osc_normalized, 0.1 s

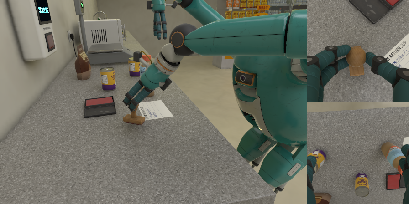R 461 -200 234, 0 0 -100, 0 100 0, 126, tips 0 -75 146, 12 74 147, -12 74 147. L 613 183 83, 50 -40 -77, -64 -77 -2, 20, tips 0 18 144, 12 -19 146, -12 -20 146. Camera 654 757 325, -15 -91 -39, -98 18 -3

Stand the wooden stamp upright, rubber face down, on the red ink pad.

[0.000, 0.000, 0.000, 0.000, 0.000, 0.000, -1.00, 0.000, 0.000, 0.000, 0.000, 0.000, 0.000, 0.000, 0.000, 0.000, 0.057, -0.094, 0.060, 0.000, -0.004, 0.069, 0.91, 0.000, 0.000, 0.000, 0.000, 0.000, 0.000, 0.000, 0.000, 0.000]
